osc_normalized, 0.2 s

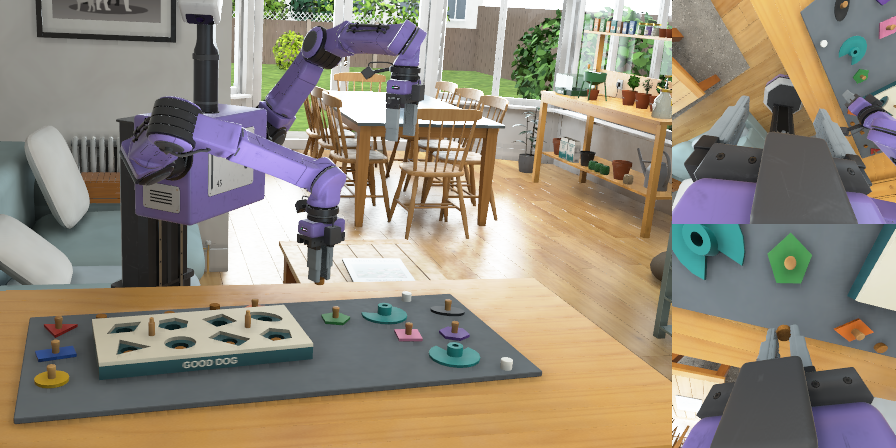R 474 -174 86, 0 -1 -100, -35 -94 0, 19. L 530 95 367, 0 0 -100, 0 -100 0, 94. Base. Camera 1239 -1673 658, -42 87 -26, 89 45 5

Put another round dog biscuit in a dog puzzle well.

[0.000, 0.000, 0.000, 0.000, 0.000, 0.000, 0.66, 0.000, 0.002, 0.000, 0.000, 0.000, 0.000, -1.00, 0.000, 0.000, -0.048]
